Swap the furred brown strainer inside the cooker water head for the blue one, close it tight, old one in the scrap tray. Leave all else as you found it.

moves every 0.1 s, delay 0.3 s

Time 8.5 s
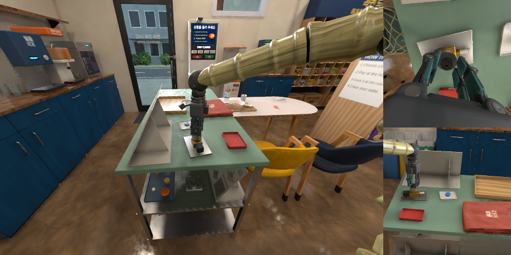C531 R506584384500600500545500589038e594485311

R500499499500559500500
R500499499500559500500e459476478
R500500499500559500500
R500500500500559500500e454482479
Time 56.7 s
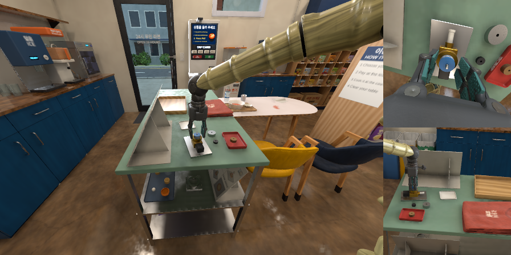C531 R507589383500600500599500514048e590483310

R500482500
R501477501500500500526
R504474505e506497493
R510475511e508501496
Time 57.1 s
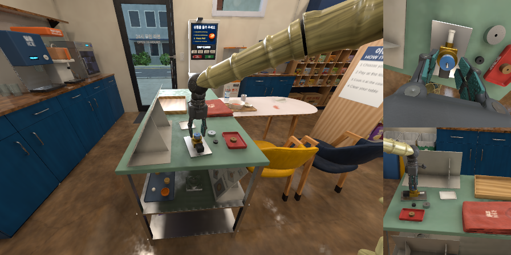C531 R507586383500600500599500514048e590482308

R520485522e510506502
R527496531e511511509
R531508536e511515514
R532517537e510518516
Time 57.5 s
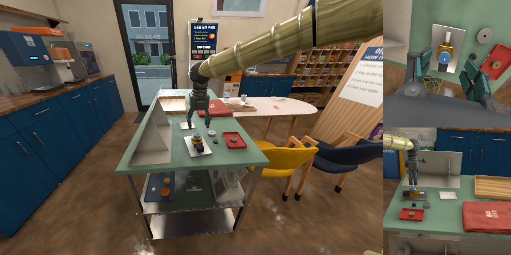C531 R510575387500600500599500514074e594482307

R528523533e509518517
R524525527e507517516
R517527519e505515513
R511527513
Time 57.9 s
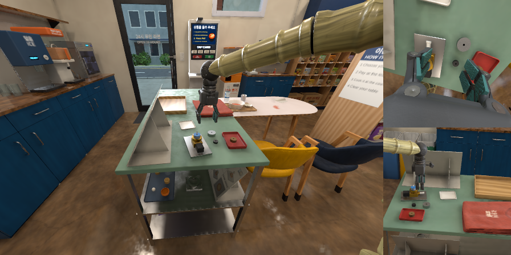C531 R523579402499600499599501514074e598489314

R505524507
R502521502
R500514500
R500508500
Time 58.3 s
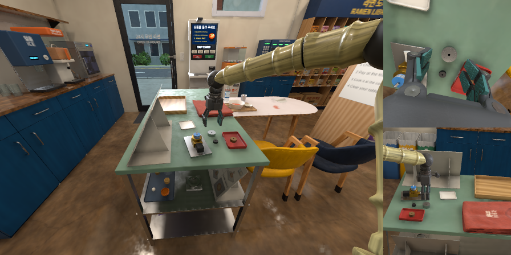C531 R530591410500600499599500514074e599495319

R499504500
hold
hold
hold
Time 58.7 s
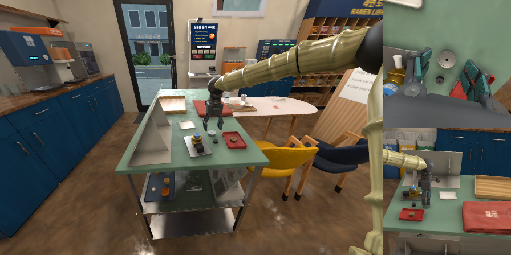C531 R530597410500600500599500514074e599496320

R499510500500500500489
R499520500e501508507
R499522500e501508507
R500516500e500506505
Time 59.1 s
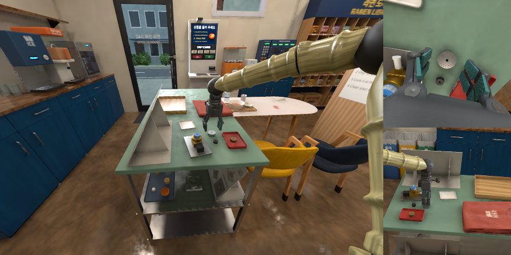C531 R530598410500600500599500514073e599496321

R500507500e500502502
Re501501501
R500500500
R500500499500500500474
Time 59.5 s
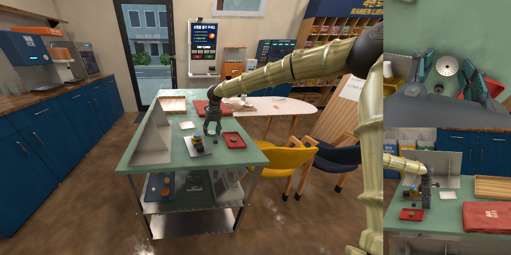C531 R530605410500600500599500514063e599499323

hold
hold
hold
hold
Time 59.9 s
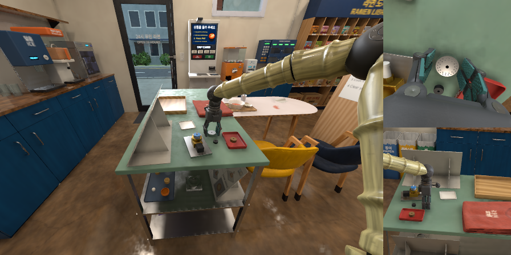C531 R530605410500600500599500514045e599499323

hold
R500491500500500500490
R499481500
R498471498
R496465495e501488488
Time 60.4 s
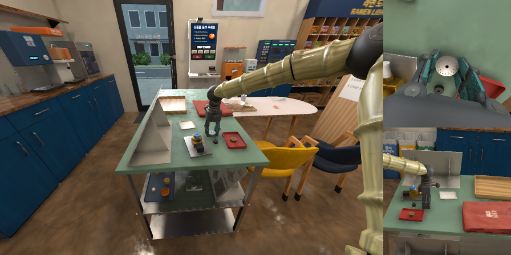C531 R530604410500600500599500514045e599499322

R490460489e500485485
R484457481e496481482
R476461473e493479481
R471468467e491479481
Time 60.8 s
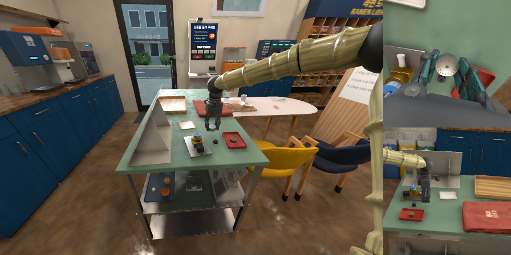C531 R528590408500600500599500514044e599493317

R470478467e490482483
R472485468e490485486
R474492471e491488490
R478498475e492491493
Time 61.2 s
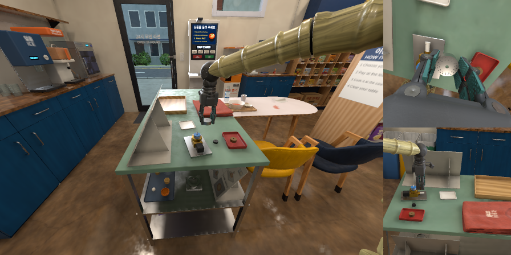C531 R517576395500600500599500514044e595484309

R484507482e494496497
R490511490e496499501
R495511496e498501503
R499508498e500502502
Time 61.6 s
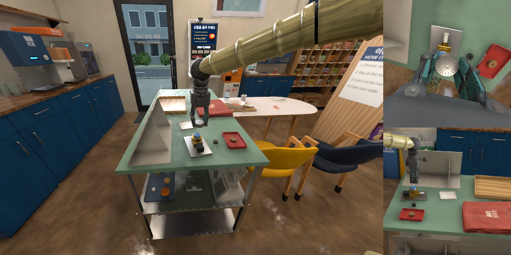C531 R508575385500600500599500514044e592480306

R500505499e501501501
Re500500501
hold
hold
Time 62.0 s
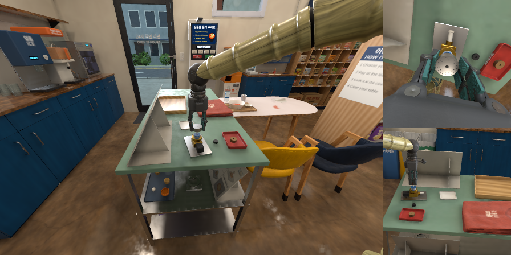C531 R506579383500600500599500514044e591481307

hold
R500500500
R500502500
R500504500
R500505500
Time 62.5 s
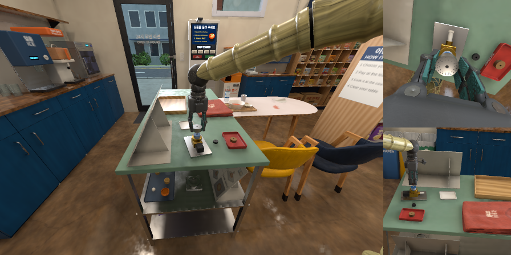C531 R506580383500600500599500514044e591481307

R500505500
R500505499
R500505499
R500505500
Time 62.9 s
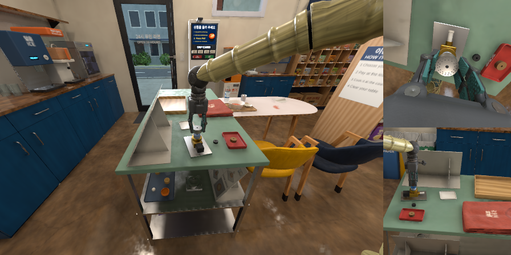C531 R507582383500600500599500514044e591481307

R500505500
R499505500
R499505500
R500505500
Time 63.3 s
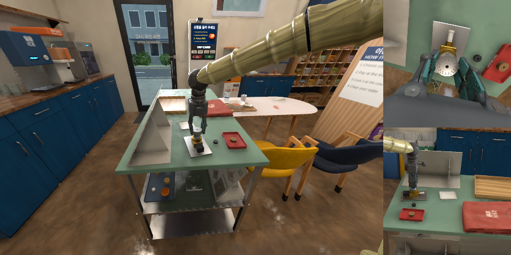C531 R507584383500600500599500514044e591482308

R500505500
R500505499
R500505499e501503503
R500505500e502503503
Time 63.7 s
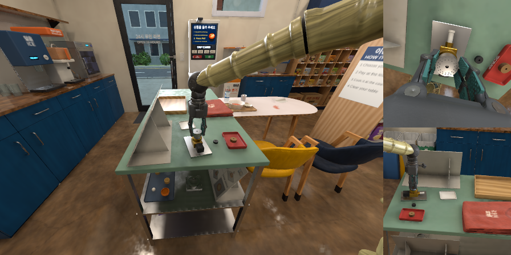C531 R507587383500600500599500514044e590482309

R500505500e500502502
R499505500e499502502
hold
hold
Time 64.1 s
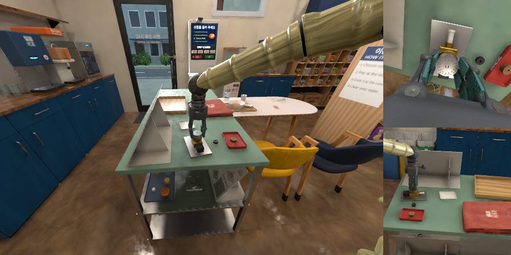C531 R507589383500600500599500514044e590483310

R500502500
R501501500
R501500500
R500500501
R499500501
R498500499
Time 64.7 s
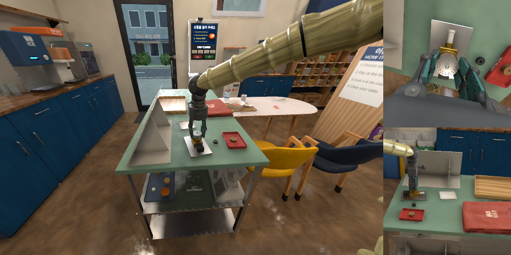C531 R507589383500600500599500514044e591483310

hold
R500500499
R501499499
R500499500
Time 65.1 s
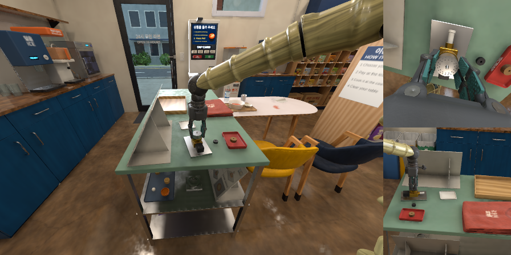C531 R506589383500600500599500514044e590483310

R500500500
R500501500
R500502500
hold
hold
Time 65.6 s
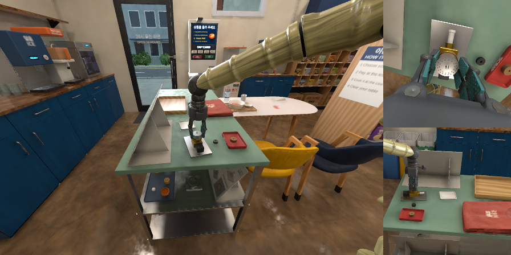C531 R507589383500600500599500514044e590483310

R500500500500500500518
hold
hold
hold
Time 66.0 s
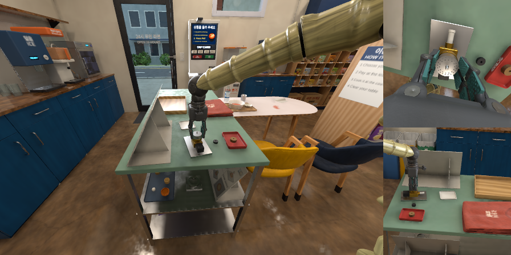C531 R507590383500600500599500514045e590483310

R499497500
R499492500
R500485499
R500478499e504495493
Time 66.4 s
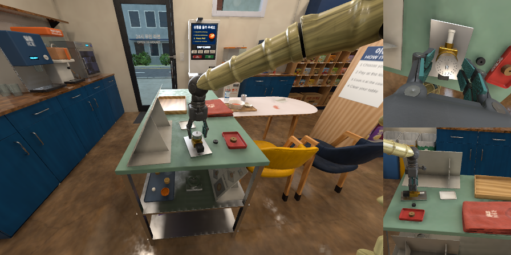C531 R507590383500600500599500514063e590483310

R504475500500495500491e510498493
R512477503500487500500e518503495
R523482506500476500500e529511499
R535488509500466500500e540520502
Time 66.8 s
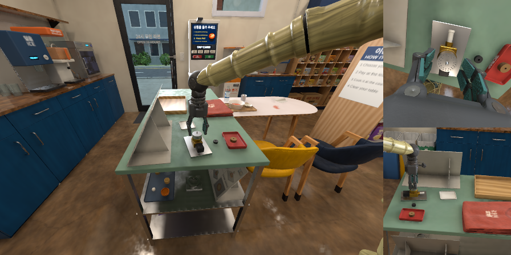C531 R507582383500600500599500515063e592482307

R541498511500460499500e545527504
R542509511500458499500e543531506
R534519509500458499500e537532508
R524527506500458500500e529532511
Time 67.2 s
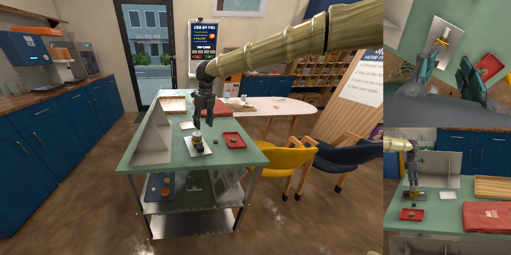C531 R518576386500600500585500553054e608489308

R514529504500457500500e522529512
R507528502500457499500e516527513
R502524501500463499500e511523512
R500520500500472500500e508518509
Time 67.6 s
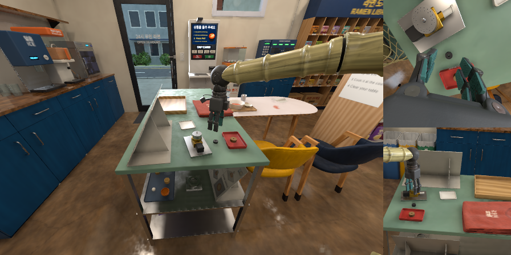C531 R532584390499600500537501593054e621503312

R499515500501482500500
R499510500501492500500
R499505499500498500500
R500502499
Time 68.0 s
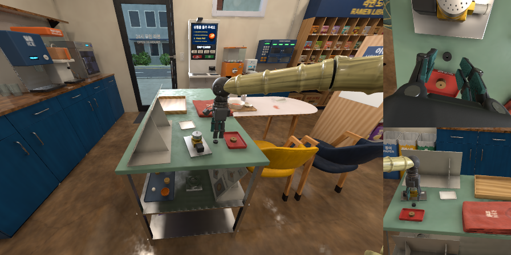C531 R533594390500600500487500599054e625511316

hold
hold
hold
R500510500500500500489
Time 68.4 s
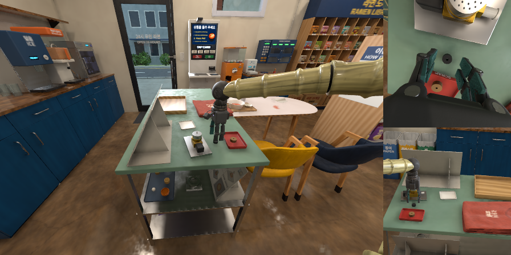C531 R533597390500600500483500599054e625512316

R500519500
R500521501
R500516500
R500508499e502505503
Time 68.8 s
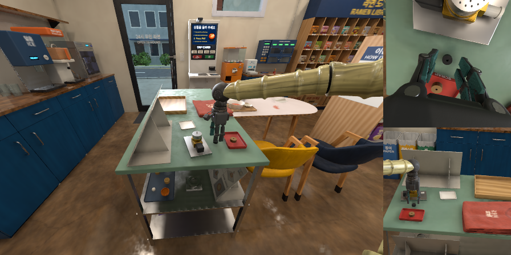C531 R533601390500600500483500599043e625513317

hold
hold
R499499500500500500473
hold
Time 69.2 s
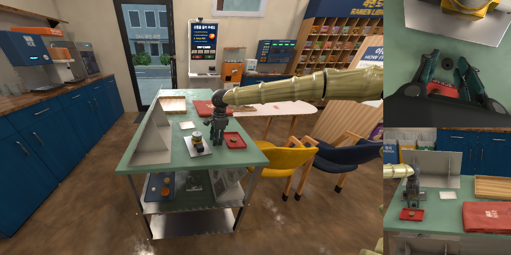C531 R533605390500600500483500599043e625515319

hold
R500500500
hold
hold
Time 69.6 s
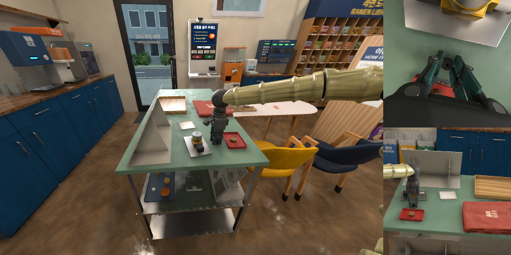C531 R533605390500600500483500599023e625515319

R500491500500500500490
R499482500500499500500
R498472499500492500500
R496466498500482500500e502496495
R490460497500470500500e500498498
